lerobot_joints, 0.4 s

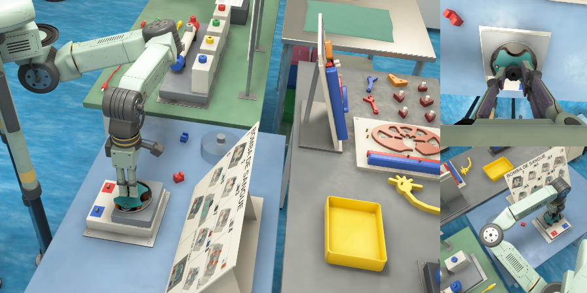R joints 23 106 80 109 72 94 -99, 307 -447 111, 0 0 -100, -58 -82 0, 29. Torso joints 616. Base. Camera 42 -1254 975, 41 63 -66, 86 -50 6
{"j1.pos": 22.6, "j2.pos": 105.6, "j3.pos": 79.5, "j4.pos": 109.0, "j5.pos": 71.8, "j6.pos": 94.3, "j7.pos": -98.6, "grip.pos": 24, "t1.pos": 616.4, "forward.pos": 0.0, "left.pos": 0.0, "turn_left.pos": 0.0}

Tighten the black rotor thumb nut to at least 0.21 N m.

{"j1.pos": 23.4, "j2.pos": 101.1, "j3.pos": 76.4, "j4.pos": 109.0, "j5.pos": 74.8, "j6.pos": 98.7, "j7.pos": -50.1, "grip.pos": 16, "t1.pos": 616.0, "forward.pos": 0.1, "left.pos": -0.1, "turn_left.pos": 0.0}
